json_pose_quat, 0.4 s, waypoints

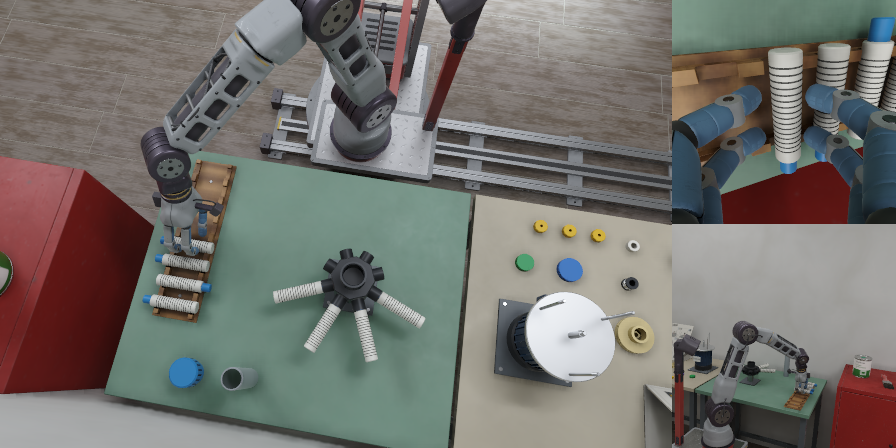R 737 -323 802, 37 0 -93, 93 -1 37, 32, tips 19 -24 146, 18 24 146, -18 24 147, -18 -23 147. Base. Camera 963 46 1804, -30 -5 -95, -17 99 0
{"arm": {"position": [0.737, -0.323, 0.802], "rotation": [0.134, 0.697, 0.692, 0.131], "gripper": 0.032, "thumb": [0.019, -0.024, 0.146], "index": [0.018, 0.024, 0.146], "middle": [-0.018, 0.024, 0.147], "ring": [-0.018, -0.023, 0.147]}, "base": [0.000, 0.000, 0.000]}

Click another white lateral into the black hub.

{"arm": {"position": [0.743, -0.322, 0.786], "rotation": [0.133, 0.696, 0.693, 0.135], "thumb": [0.019, -0.023, 0.146], "index": [0.018, 0.023, 0.146]}}
